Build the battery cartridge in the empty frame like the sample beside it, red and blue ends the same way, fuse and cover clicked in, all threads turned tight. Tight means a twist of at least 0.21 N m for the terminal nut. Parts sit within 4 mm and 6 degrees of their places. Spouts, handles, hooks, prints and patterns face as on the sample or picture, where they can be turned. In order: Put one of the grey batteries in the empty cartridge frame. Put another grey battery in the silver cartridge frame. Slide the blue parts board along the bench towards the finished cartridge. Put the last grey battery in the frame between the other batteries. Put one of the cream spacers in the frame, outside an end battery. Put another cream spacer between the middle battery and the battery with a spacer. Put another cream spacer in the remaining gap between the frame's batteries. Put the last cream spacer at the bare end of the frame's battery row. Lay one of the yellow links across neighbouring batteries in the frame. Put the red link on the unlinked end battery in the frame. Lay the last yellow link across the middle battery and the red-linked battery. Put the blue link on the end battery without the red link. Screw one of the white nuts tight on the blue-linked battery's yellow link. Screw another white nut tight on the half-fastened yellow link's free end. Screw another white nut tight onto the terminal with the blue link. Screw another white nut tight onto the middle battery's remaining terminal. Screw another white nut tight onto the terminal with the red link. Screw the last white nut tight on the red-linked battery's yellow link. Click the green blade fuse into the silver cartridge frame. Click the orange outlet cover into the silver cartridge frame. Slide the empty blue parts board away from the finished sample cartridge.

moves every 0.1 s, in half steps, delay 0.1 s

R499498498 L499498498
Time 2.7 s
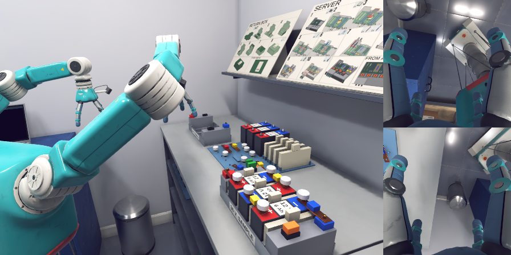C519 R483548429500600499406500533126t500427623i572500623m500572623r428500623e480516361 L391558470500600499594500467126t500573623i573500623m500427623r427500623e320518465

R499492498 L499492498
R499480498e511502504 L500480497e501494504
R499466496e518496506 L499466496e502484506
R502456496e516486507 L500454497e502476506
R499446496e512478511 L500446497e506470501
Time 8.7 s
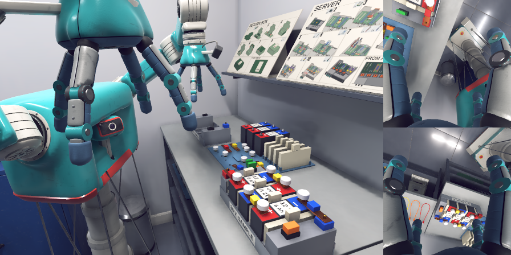C519 R475516303499600500518500598126t500427623i572500623m500572623r428500623e417496291 L501526400499600500482500402126t500573623i573500623m500427623r427500623e486494469

B499447427
B499445433
B498443435
B498441442
B499439450
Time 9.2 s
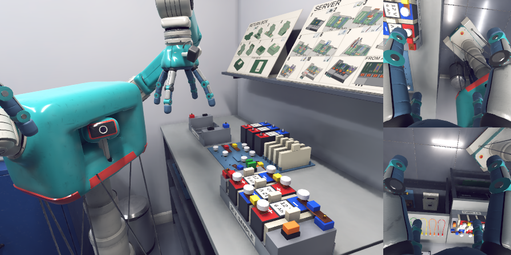C519 R442517290499600500543500590126t500427623i572500623m500572623r428500623e380496294 L492526377499600500457500409126t500573623i573500623m500427623r427500623e495494447

B500438459
R499498496 B502435488
R507500499 L506500501 B502434510
R508496506
L497496505
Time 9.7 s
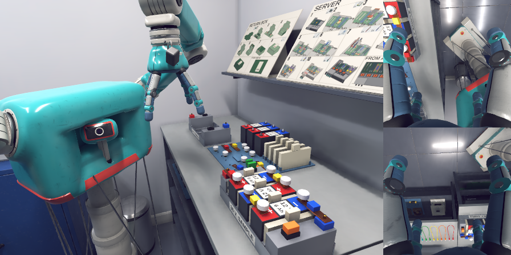C519 R428517287499600500553500585126t500427623i572500623m500572623r428500623e363496299 L488527368499600500447500415126t500573623i573500623m500427623r427500623e498494435

hold
hold
R494496499
hold
hold
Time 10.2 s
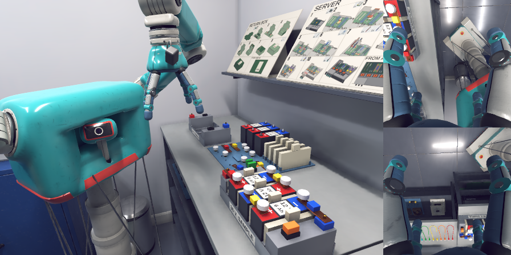C519 R425516287499600500554500584126t500427623i572500623m500572623r428500623e364496299 L486526367499600500446500416126t500573623i573500623m500427623r427500623e498494435

R505498503
hold
R494496502 Lt500497500i497500500m500503500r504500500 B500501495
R486496499 L496504508t500488500i488500500m500512500r512500500e506496511
R483500495500504500500 L503516516502504499500t500488500i488500500m500512500r512500500e513492523
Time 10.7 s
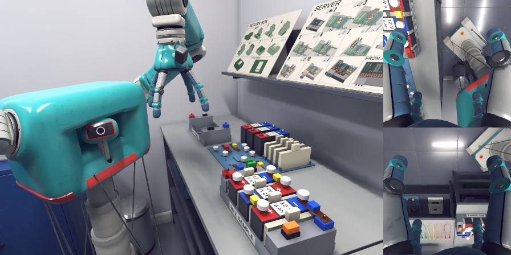C519 R432516288499600500550500587126t500427623i572500623m500572623r428500623e369496297 L489526371499600500450500413126t500571623i571500623m500429623r430500623e498494439

R489498499 L524530539t500490500i489500500m500511500r511500500e535500546
R501496504500500500500 L534538567498498501500t500493500i489500500m500511500r511500500e556510568
R509496505500498500500 L543548584498496501500t500494500i489500500m500511500r511500500
R510498502500498500500 L547552586t500495500i489500500m500511500r511500500
R506498501 L545554584500498500500t500495500i489500500m500511500r511500500
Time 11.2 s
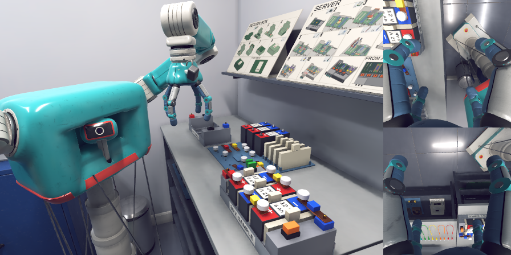C519 R428516287499600500553500585126t500427623i572500623m500572623r428500623e365496298 L496537384499600500448500414095t500556624i553500624m500447624r448500623e509496450

L541554585t500494500i489500500m500511500r511500500
L541554585500498500500t500492500i489500500m500511500r512500500
L543554584t500491500i488500500m500512500r512500500
L544554583t500491500i488500500m500512500r512500500
L544554583t500491500i487500500m500513500r513500500e512526588
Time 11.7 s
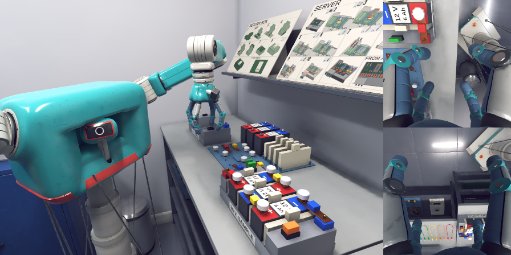C519 R429516287499600500553500585126t500427623i572500623m500572623r428500623e366496298 L508553406499600500450499414069t500545624i537500624m500463624r463500624e521504474

L543554584502498499500t500488500i487500500m500513500r513500500e508532586
L543554584t500488500i487500500m500513500r513500500e505540586
L543554584t500487499i488500499m500512499r509500499e498536587
L543554584t500487499i493500499m500507499r507500499e490528583
L543554584500498500500t500487499i495500499m500505499e483522581
